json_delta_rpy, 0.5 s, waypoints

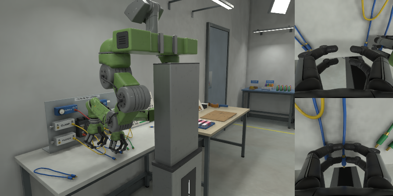R 356 -29 22, 0 1 -100, -7 -100 -1, 0, tips 19 -8 131, 18 8 131, -18 12 129, -18 -13 129. L 363 127 108, 0 0 -100, -10 -100 0, 26, tips 18 21 131, 18 -21 131, -18 -21 131, -18 21 131. Base. Camera -601 779 578, 64 -75 -16, -76 -65 -2

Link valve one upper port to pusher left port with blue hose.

{"right": {"position": {"x": 28.8, "y": -98.3, "z": 29.2}, "rotation": {"roll": -0.4, "pitch": 0.1, "yaw": 22.0}, "thumb": {"thumb_x": -0.2, "thumb_y": 21.5, "thumb_z": -18.7}, "index": {"index_x": 0.0, "index_y": -31.7, "index_z": -28.8}, "middle": {"middle_x": 0.0, "middle_y": -26.9, "middle_z": -21.2}, "ring": {"ring_x": 0.0, "ring_y": 27.8, "ring_z": -21.4}}, "left": {"position": {"x": -3.6, "y": -92.7, "z": -39.1}, "rotation": {"roll": -0.3, "pitch": 0.4, "yaw": -0.5}, "index": {"index_x": 0.0, "index_y": -0.1, "index_z": -0.1}, "middle": {"middle_x": 0.0, "middle_y": -0.1, "middle_z": -0.1}, "ring": {"ring_x": 0.0, "ring_y": 0.1, "ring_z": -0.1}}, "base": {"forward": 0.1, "left": 0.0, "turn_left": 0.0}}
